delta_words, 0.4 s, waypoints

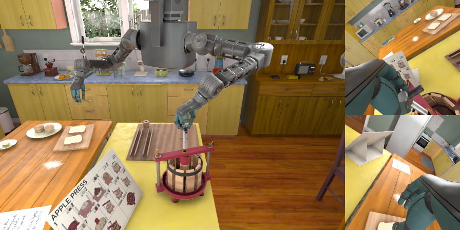R -573 490 1241, 1 100 -1, -15 -1 -99, 36, tips 15 22 124, 24 72 126, 6 72 125, -10 40 66. L 56 462 838, 0 100 0, 99 0 11, 16, tips 15 -30 124, 24 -62 125, 6 -62 125, -10 -43 56. Base. Camera 1692, 0 44 90, 100 0 0

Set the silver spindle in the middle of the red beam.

R right 0 open 1t500500500i500500500m500500500r500500500 L right 1 down 5 away 2 tipnear 1 close 15t504468486i496519492m499517492r500500500 B500500500
